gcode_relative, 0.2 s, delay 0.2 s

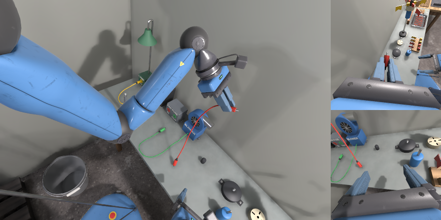R 388 -49 930, 70 33 -63, 38 -92 -6, 94. L 552 127 1196, 42 -58 -69, -89 -41 -20, 14. Camera 173 -36 1554, 40 49 -77, 86 -49 14

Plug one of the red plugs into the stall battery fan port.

T2 G91 G1 X4.4 Y12.7 Z-3.6 A-2.2 B1.5 C7.3 S0.4
